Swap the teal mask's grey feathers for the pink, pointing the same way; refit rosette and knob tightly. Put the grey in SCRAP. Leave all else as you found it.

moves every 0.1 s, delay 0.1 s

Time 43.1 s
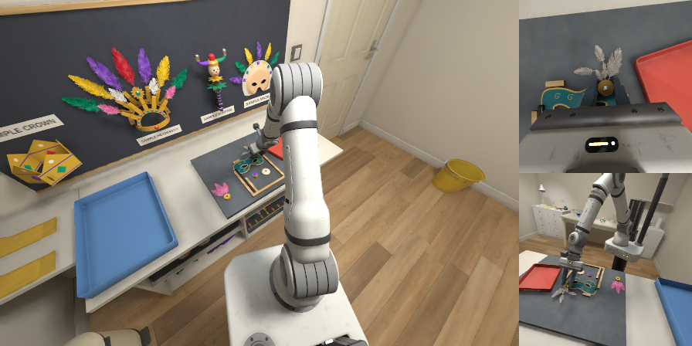C550 R492665430466581548582500558029e519541348

R501485500
R500482500501500500500
R502481500
R515481505500501500500
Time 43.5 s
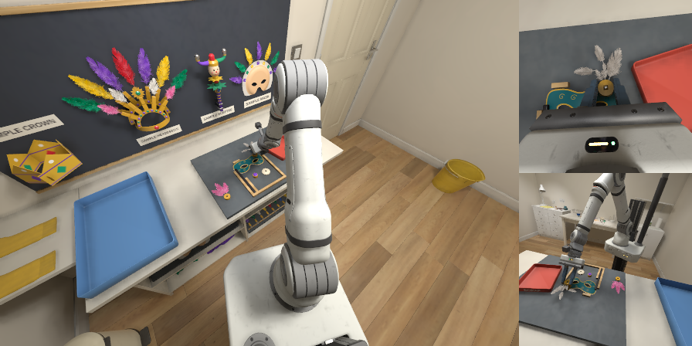C550 R493660430463577552582500558029e520539345

R531482510500502500500
R545487515500503500500
R551495517500504500500
R554500519500504500500
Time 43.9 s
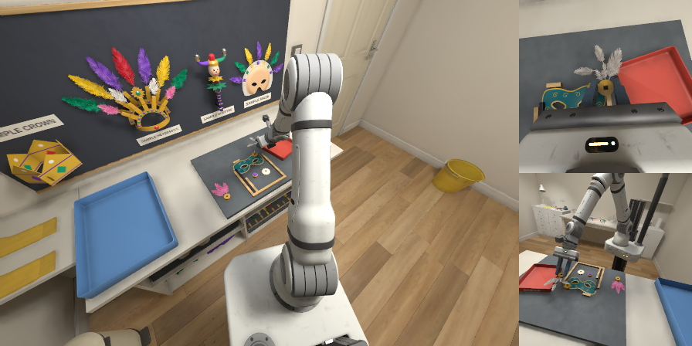C550 R504653433465577553583500556029e526536343

R554502518500504500500
R548506516500503500500
R539511513500503499500
R528514510
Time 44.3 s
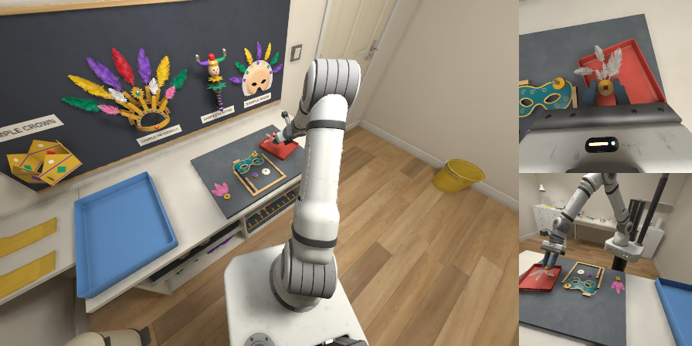C550 R526654441467577554586501551029e536540346

R518513506
R509509503
R503503501
hold
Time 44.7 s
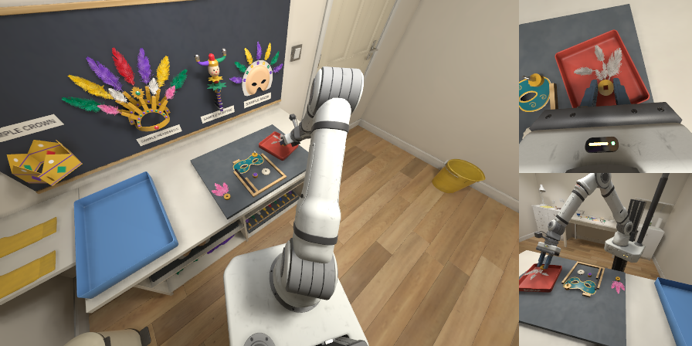C550 R534659443469578555587500550029e541544350

hold
R500507500
R500515500
R500518500
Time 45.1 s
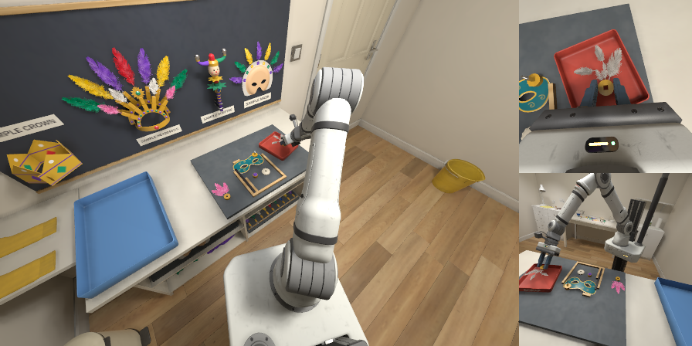C550 R535660444469578555587500550029e541545351

R500515500
R500511500
R500508500
R500505500
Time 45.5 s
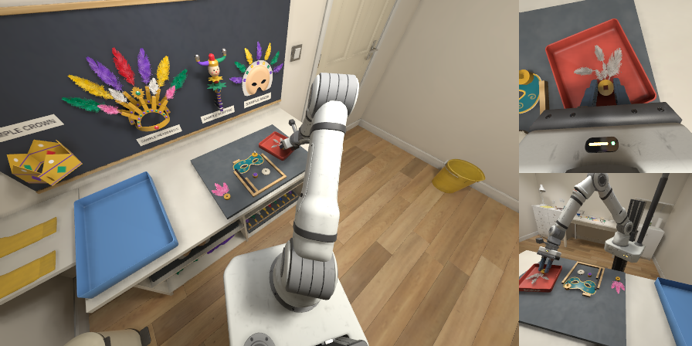C550 R535666444469578555587500550029e542549354

R500503500
hold
hold
R500500499
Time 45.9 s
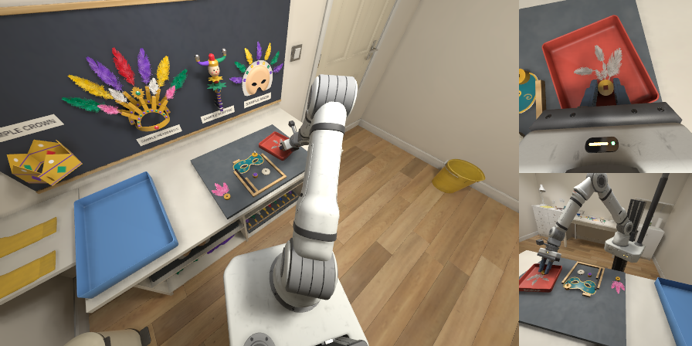C550 R535668444469578555587500550029e542550354

hold
R500500500500501500511
R500500500
hold
hold
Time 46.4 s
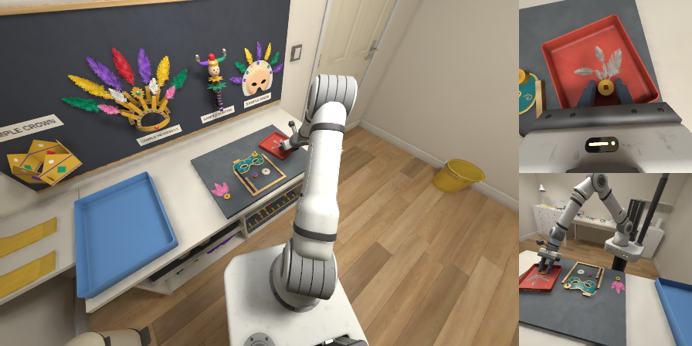C550 R535668444469578555587500549040e542550354

R500499500
R500494500
R500487500
R500484500
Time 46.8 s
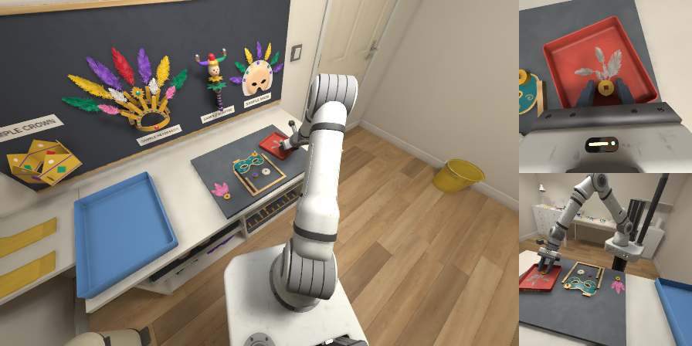C550 R535667444469578555587500549040e541549354

R498483498500499500505
R490479489500497500500
R481474478500495500500
R472478467499493499500
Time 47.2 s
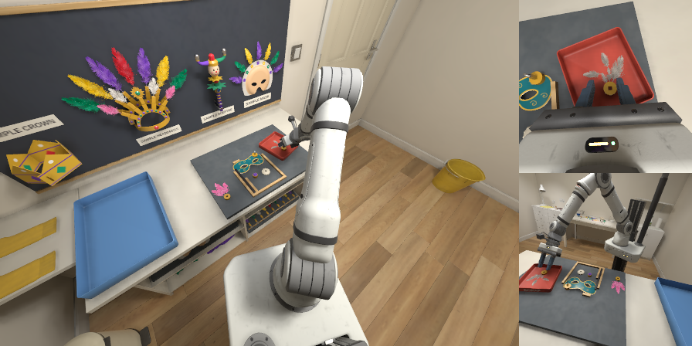C550 R532658441468578554586500551044e540544349

R466488461499492499500
R464496459499491499500
R463499459498490499500
R463500459498489499500
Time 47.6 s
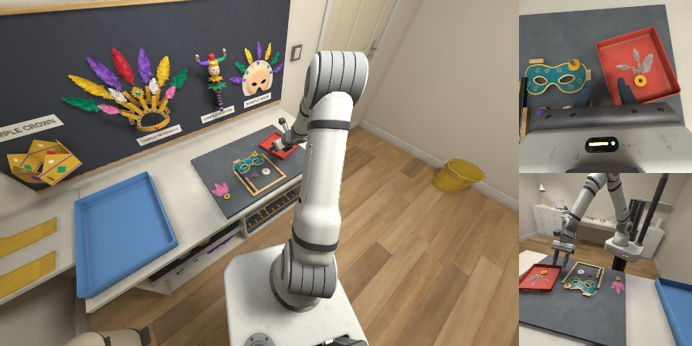C550 R518654425463579549579499561045e534534340

R463500458498489499500
R464500458499489499500
R464500458499489499500
R463500458498488499500
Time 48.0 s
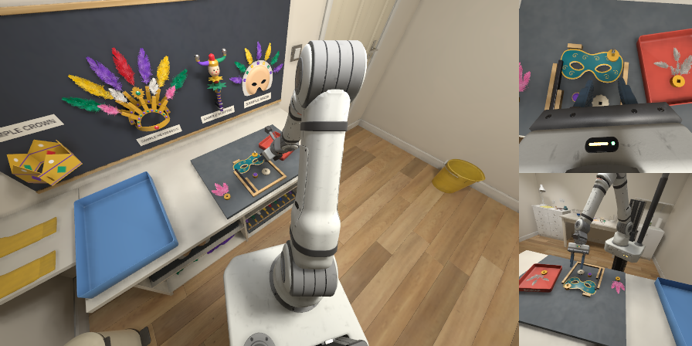C550 R502653407457580542569498573045e528529333

R463500458498488498500
R463500458498488498500
R464500459499489499500
R464501459499489499500
